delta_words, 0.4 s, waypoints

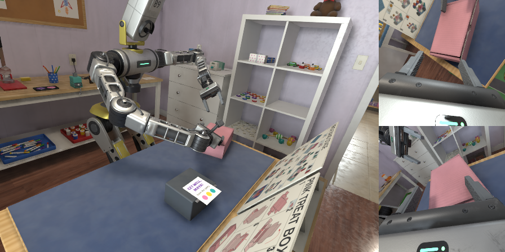R 145 383 818, 34 21 92, 86 33 -40, 98. L 174 326 1025, 31 64 -70, -75 62 23, 80. Base. Camera 494, 4 41 91, 99 -11 0

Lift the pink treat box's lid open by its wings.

R left 13 up 19 near 1 tipnear 8 cw 22 tipleft 13 close 14 L left 8 down 16 near 15 tipnear 7 ccw 27 tipleft 18 B500500500
